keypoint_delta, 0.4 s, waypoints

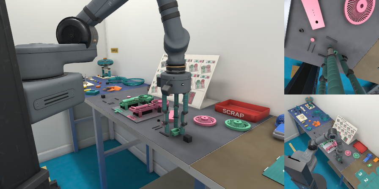R 109 292 603, 0 100 0, 97 0 26, 46. Base. Camera 319, -1 26 96, 100 3 0

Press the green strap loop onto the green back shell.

R500500500526500507472500493 B500500500
